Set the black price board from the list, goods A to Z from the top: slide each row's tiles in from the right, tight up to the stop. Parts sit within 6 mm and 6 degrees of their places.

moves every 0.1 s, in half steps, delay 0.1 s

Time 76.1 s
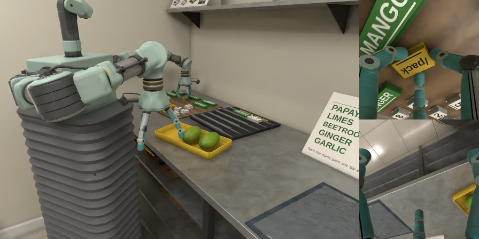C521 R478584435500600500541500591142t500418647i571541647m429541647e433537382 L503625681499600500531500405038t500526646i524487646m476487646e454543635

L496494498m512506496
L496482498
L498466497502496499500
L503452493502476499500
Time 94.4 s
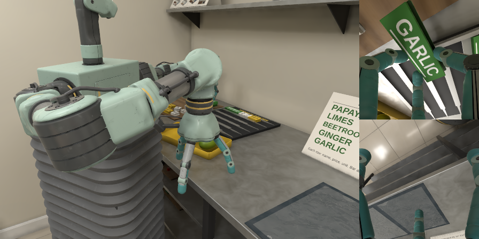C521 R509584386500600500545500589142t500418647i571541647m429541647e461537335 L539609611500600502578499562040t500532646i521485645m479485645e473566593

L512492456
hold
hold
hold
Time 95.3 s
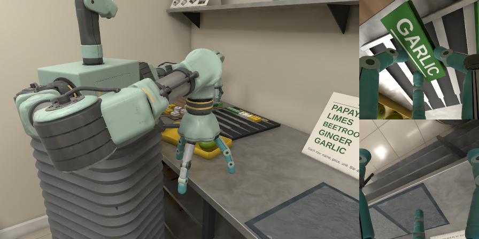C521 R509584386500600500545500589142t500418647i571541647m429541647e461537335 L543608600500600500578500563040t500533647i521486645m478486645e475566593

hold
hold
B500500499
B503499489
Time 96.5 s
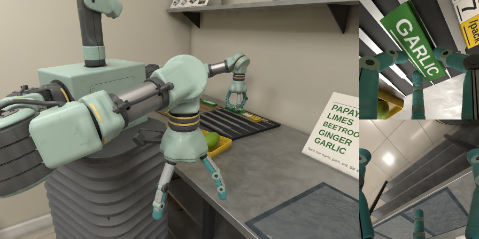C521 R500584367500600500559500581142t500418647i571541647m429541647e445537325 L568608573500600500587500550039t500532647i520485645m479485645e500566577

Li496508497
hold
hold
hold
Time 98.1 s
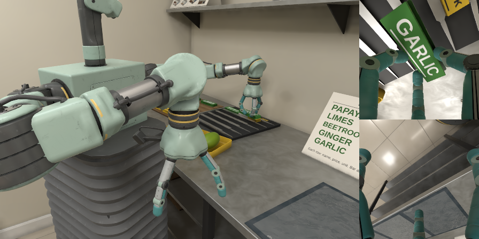C521 R500585368500600500559500581142t500418647i571541647m429541647e445537325 L589609550499600501587501550039t500532647i521485645m479485645e521558566

L598508380500496497500
L581512401e590410403
L558516428497496497500e569434416
L532510461
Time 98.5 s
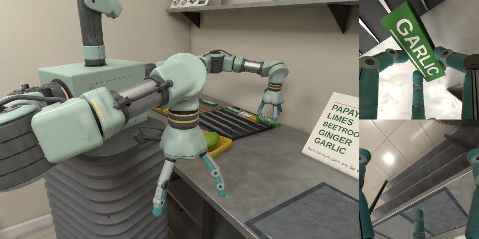C521 R500584367500600500559500581142t500418647i571541647m429541647e445537325 L604612532499600501586500552039t500532647i521485645m479485645e537542551

hold
hold
L494496500
L496496499
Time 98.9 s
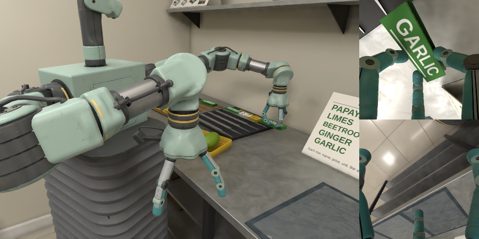C521 R500584368500600500559500581142t500418647i571541647m429541647e445537325 L606613530500600500585500552039t500532647i521485645m479485645e539540549

Li497508498m503509497
hold
L496506502499498499500
L492522506494498494500i494506497m505505497
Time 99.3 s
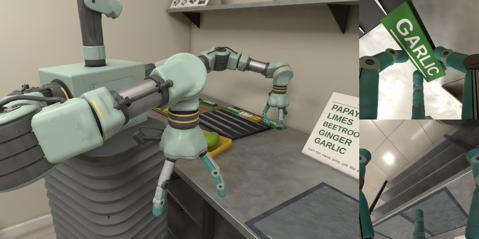C521 R500584368500600500559500581142t500418647i571541647m429541647e445537325 L606613530500600500585500552039t500533647i521486645m479486645e539540549

L490538510491498495500e490514513
L489540512491500495500e492512512
L490532510e497504503
L490522510e499504501
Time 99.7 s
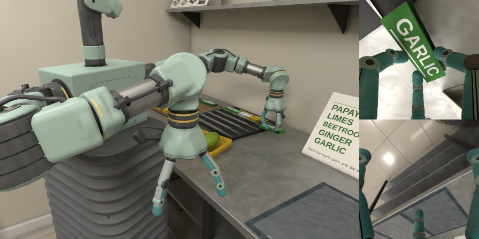C521 R500584368500600500559500581142t500418647i571541647m429541647e445537325 L605619531503600495585500553039t500533647i520485645m480485644e537543551

L486512514e494504506
L478504529
L471500542
L463496553
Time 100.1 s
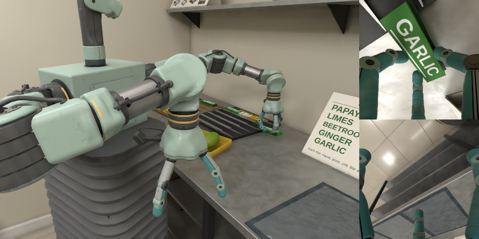C521 R500585367500600500559500581142t500418647i571541647m429541647e445537325 L603622535503600495585500553039t500533647i520485644m480485644e534545555

L462496555
L463496550
L468498545i495506498m504507498
L470498537
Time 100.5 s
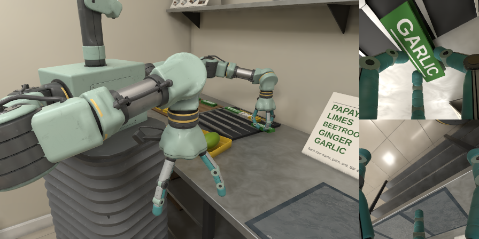C521 R500584368500600500559500581142t500418647i571541647m429541647e445537325 L598622544503600495585500553039t500533647i520486644m480485644e528552561

L474498530504500501500
L477498527509500505500
L482498519513500507500
hold
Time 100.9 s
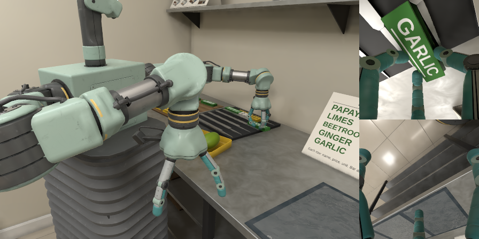C521 R500584368500600500559500581142t500418647i571541647m429541647e445537325 L594623550501600499585500553038t500533647i520486645m480485644e524559564

Li496506498m503508498
L494494500
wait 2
L493494502t500494498i498503499m501504499
L492492500501498501500t500501500i500501500m501500500
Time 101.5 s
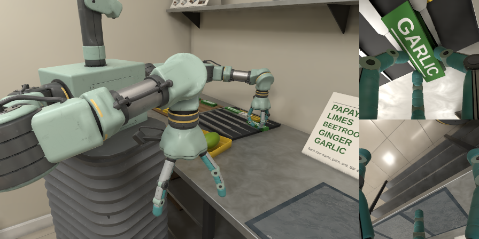C521 R500584368500600500559500581142t500418647i571541647m429541647e445537325 L594623550500600501585499553038t500533647i520486645m480485644e524558564

Lt500501500i501499500m499499500
L496490496506500500500t500502500i503498500m497499500
L501484484518500501500t500503500i504498500m496498500
L506478470533500501500t500507500i510495501m490496501
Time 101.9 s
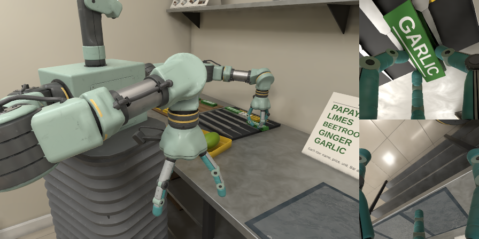C521 R500584368500600500559500581142t500418647i571541647m429541647e445537325 L593622550500600502585499553043t500536647i521485645m479484644e525557563

L512476459542500502500t500507500i512495502m488495502
L515480459544500500500t500504500i511496502m489496502
L526486475530500501500m493498501
L534494499517500500500i504499500m496499500
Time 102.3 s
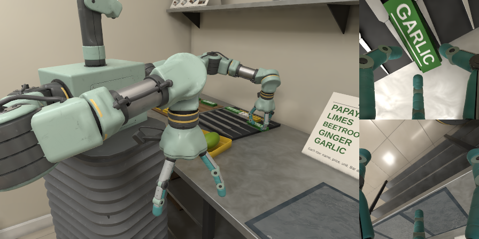C521 R500584367500600500559500581142t500418647i571541647m429541647e445537325 L596619544499596527585487551064t500542647i533480647m467479646e535542553

L533498523
L522500538
L497498552m499500500
L470498566e463532548
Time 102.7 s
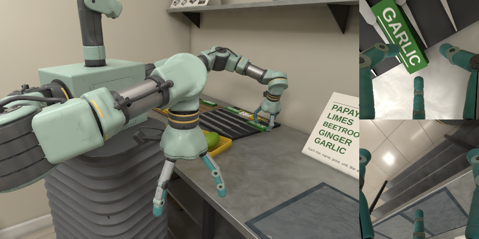C521 R500584368500600500559500581142t500418647i571541647m429541647e445537325 L602619547498595531585485551068t500542647i536479647m464479646e538540549

L451496575
L448496578
L448496575
L449498570
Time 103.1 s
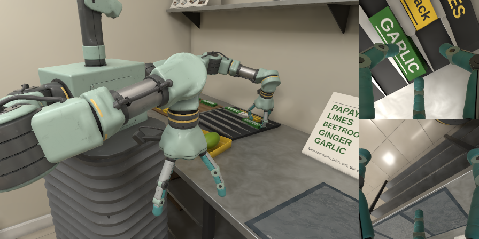C521 R500584368500600500559500581142t500418647i571541647m429541647e445537325 L595619561499595530585485551068t500542647i536479647m464479646e527554562

L459498555
L470496537e478528515
L488490513e496490504
L496482496499502501500e507480498
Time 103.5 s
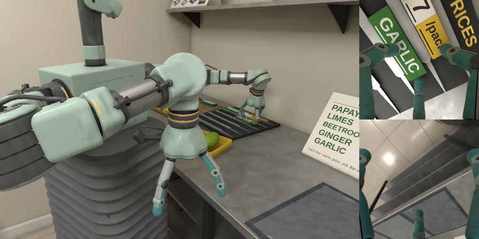C521 R500584368500600500559500581142t500418647i571541647m429541647e445537325 L590620570499595530585485551068t500542647i536479647m464479646e521564566

L498468493484506502500e503484500
L496456499469518504500e497496503
L489450506459548508500e490500507
L485450507462580511500
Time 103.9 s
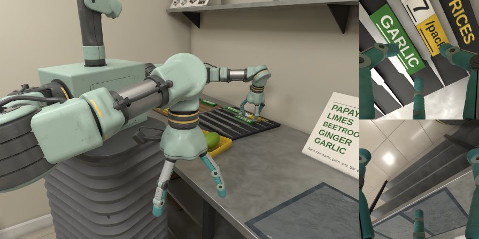C521 R500585367500600500559500581142t500418647i571541647m429541647e445537325 L590615569499598520588491547068t500542647i536479647m464479646e520563567

L479454505471604511500
L477460503479610508500
L477468503487596505500
L480478503493574502500
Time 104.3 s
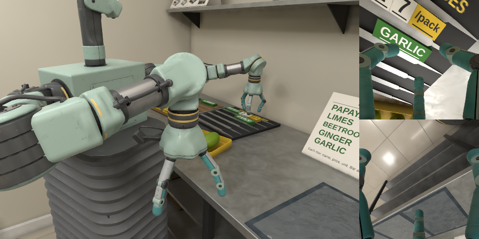C521 R500584368500600500559500581142t500418647i571541647m429541647e445537325 L587608569499600502599501490068t500542647i536479647m464479646e518562568

L487486502497544500500
hold
hold
hold
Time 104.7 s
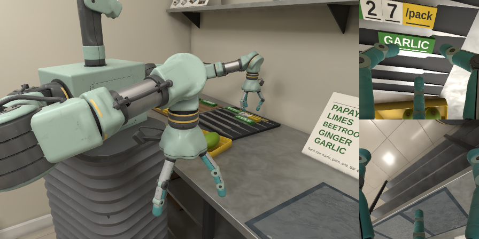C521 R500584368500600500559500581142t500418647i571541647m429541647e445537325 L585606570499600500593500464068t500542647i536479647m464479646e517562569

B499500501
B494498509
B485494525
B473488543
